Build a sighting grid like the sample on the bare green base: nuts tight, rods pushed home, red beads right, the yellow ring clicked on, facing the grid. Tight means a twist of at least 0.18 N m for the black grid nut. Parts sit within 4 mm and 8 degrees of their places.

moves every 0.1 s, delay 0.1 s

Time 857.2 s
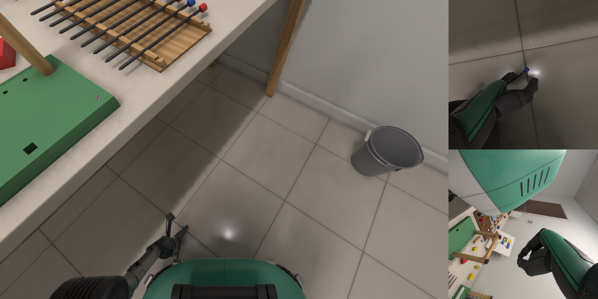C564 R499454286425550542445487418000t515540623i517551625m506544568r490541560l479540555e562511288 L470728250575565495565425489061t573428589i527356596m505348604r483358602l463383592e449597226 E500535

L503499499500504500500
L504499499499503500500
L503500499499503500500
L503500499500503500500
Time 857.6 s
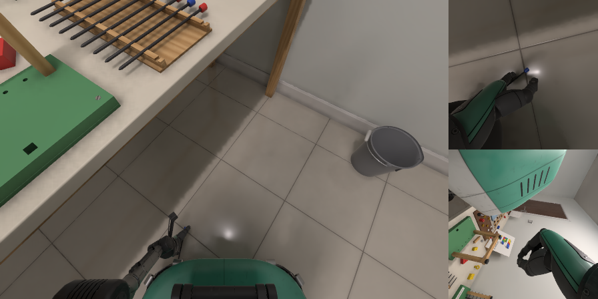C564 R499454286425550542445487418000t515540623i517551625m506544568r490541560l479540555e562511288 L471728249575565491564425487061t573428589i527356596m505348604r483358601l463383592e449597225 E500535

L503499500
L502499498500502500500
hold
L500500501
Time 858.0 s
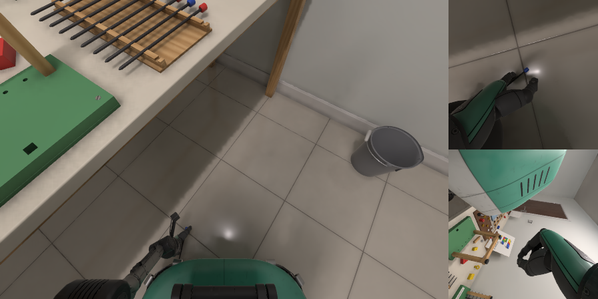C564 R499454286425550542445487417000t515540623i517551625m506544568r490541560l479540555e562511288 L472728249575565488564425485061t573428589i527356596m505348604r483358601l463383592e449597225 E500535

hold
hold
hold
hold
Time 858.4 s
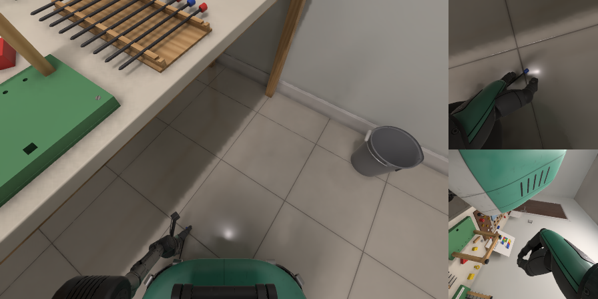C564 R499454286425550542445487418000t515540623i517551625m506544568r490541560l479540555e562511288 L472728249575566488564425484061t573428589i527356596m505348604r483358601l463383592e449597226 E500535

hold
L496493500e493503472
L492487498e488503453
L489483492499501500500
L483484488499501500500
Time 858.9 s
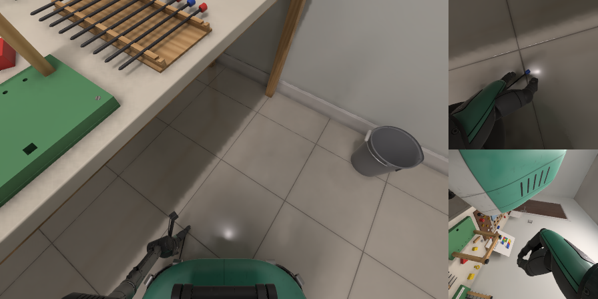C564 R499454286425550542445487418000t515540623i517551625m506544568r490541560l479540555e562511288 L470726248574566488564425484061t573428589i527356596m505348604r483358601l463383592e447598216 E500535

L479487482499502500500
L476490478498503500500e476494475
L476490477498503500500e472493479
L476491478498502500500e475492481
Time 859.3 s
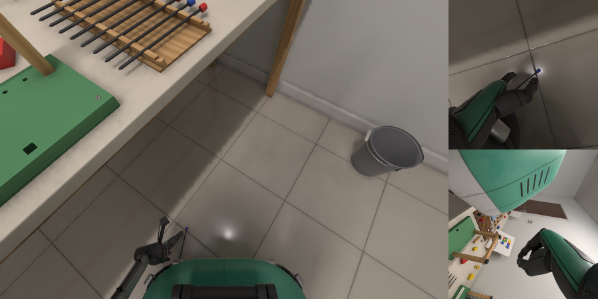C564 R499454286425550542445487417000t515540623i517551625m506544568r490541560l479540555e562511288 L462720242574566484564425484061t573428589i527356596m505348604r483358601l463383592e440596203 E500535

L480492480498502500500
L484494484
L490495490499502500500
L494497495
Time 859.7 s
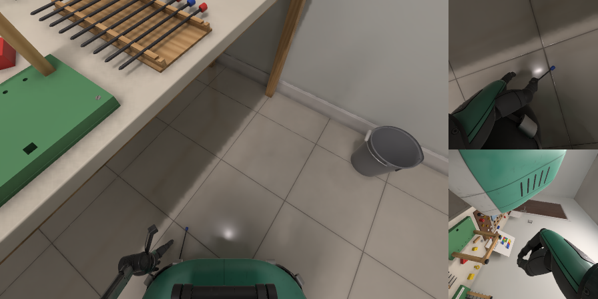C564 R499454286425550542445487417000t515540623i517551625m506544568r490541560l479540555e562511288 L454717233573566480564425484061t573428589i527356596m505348604r483358601l463383592e432593196 E500535

L497499498
L498500498
hold
Ri500498499
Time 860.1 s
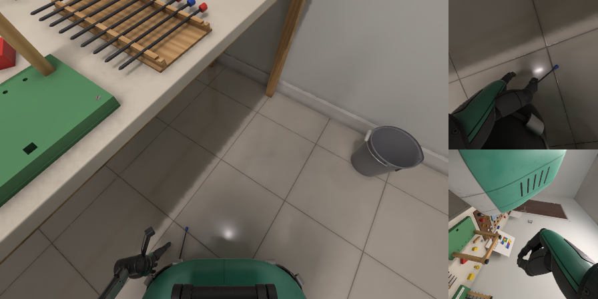C564 R499454286425550542445487418000t515540623i517551625m506544568r490541560l479540555e562511288 L452716232573565479564424484061t573428589i527356596m505348604r483358601l463383592e431593195 E500535

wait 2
Rt500502499 Lm499501501r501501502l502502502
Lm499506506r502505505
Lr502505506l502502502
Lm499506506r501506505l501502502
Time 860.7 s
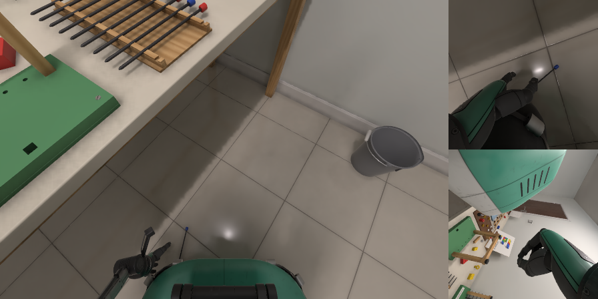C564 R499454286425550542445487418000t514540623i517552625m506544568r490541560l479540555e562511288 L452716232573565479564424484059t573428589i527356596m504351607r484360604l464385594e431593195 E500535

Lm500506505r501506505l501502502
Lm500506505r500503503
Lr500498498l501502502
Lm500504503r500497498l501503503
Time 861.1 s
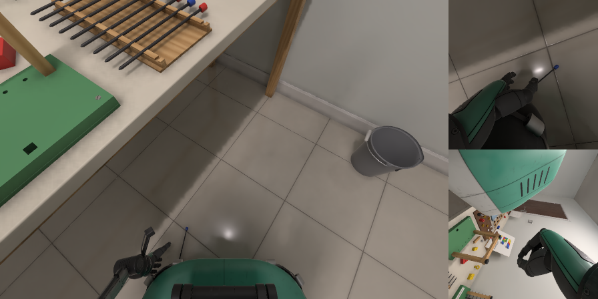C564 R499454286425550542445487418000t514540623i517552625m506544568r490541560l479540555e562511288 L452716232573565479564424484056t573428589i527356596m504359614r485369611l465387596e431593195 E500535

Ri501497499 Lm500503502l501504503
Rt501503499 Ll501504503
Ri500497499 Lm500502501r500501501
Lm500502501l500502502
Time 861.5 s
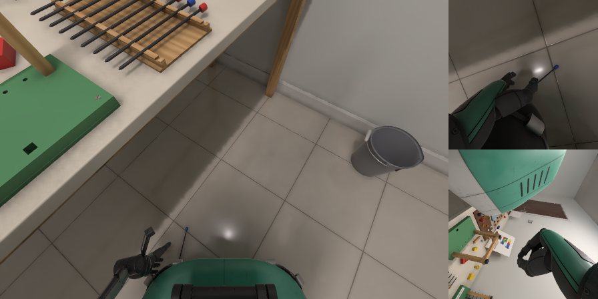C564 R499454286425550542445487418000t515540623i518552625m506544568r490541560l479540555e562511288 L452716232573565479564424484054t573428589i527356596m504362616r486367610l467391599e431593195 E500535

Rt501503500 Li499502503m500500499r498498498l501503502
Li498502502m500503502r498498498l501504502
Li497502502m500504502l501503502
Li498502502m500505503
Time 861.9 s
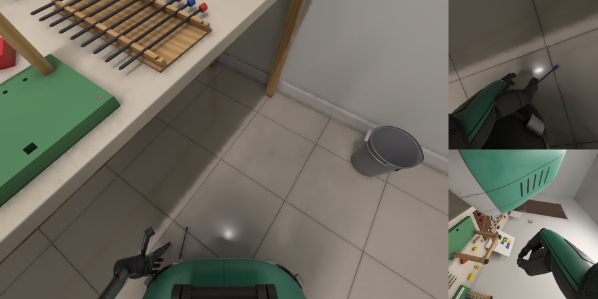C564 R499454286425550542445487418000t515540624i517552625m506544568r490541560l479540555e562511288 L452716232573566479564424484052t573428589i526358599m504364617r484368611l468396602e431593195 E500535

Li499502502
Li500502503m500503501
Li500502502
Li500502502m500502501
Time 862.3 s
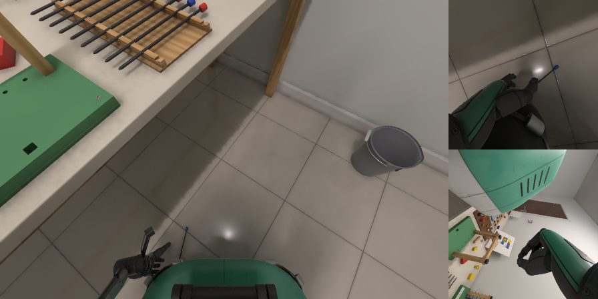C564 R499454286425550542445487418000t515540624i517552625m506544568r490541560l479540555e562511288 L452716232573566479564424484048t573428589i524360601m504369620r484368611l468396602e431593195 E500535

Li500502502m500503501
Li500502502
Li500502502
Li499502502m500502501
Li499502502m500502501
Li500502502
Li500502502
